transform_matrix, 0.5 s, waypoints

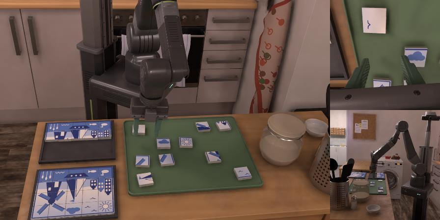R 270 -385 55, -7 -4 -100, 84 54 -8, 54. Base. Camera 659 -1194 825, -30 74 -60, 91 41 6
matrix: -0.542 0.838 -0.070 0.270 0.840 0.540 -0.039 -0.385 0.006 -0.080 -0.997 0.055; gripper: 0.054
base: 0.000 0.000 0.000

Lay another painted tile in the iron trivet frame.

matrix: -0.553 0.833 -0.009 0.461 0.833 0.553 -0.007 -0.350 -0.001 -0.011 -1.000 0.049
